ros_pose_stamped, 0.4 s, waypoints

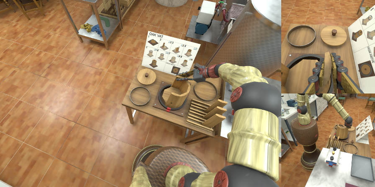R 606 259 978, -10 69 -72, 97 23 9, 14. Base. Camera 31 226 1758, 37 23 -90, 53 -85 0
pose: {position: {x: 0.6061, y: 0.2591, z: 0.9783}, orientation: {x: -0.560, y: -0.739, z: -0.264, w: 0.266}}
gripper: {position: 0.0136}
base: {forward: 0.0000, left: 0.0000, turn_left: 0.000}

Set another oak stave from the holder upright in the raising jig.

pose: {position: {x: 0.6061, y: 0.2590, z: 0.9772}, orientation: {x: -0.560, y: -0.739, z: -0.264, w: 0.266}}
gripper: {position: 0.0268}
base: {forward: 0.0001, left: 0.0000, turn_left: 0.000}
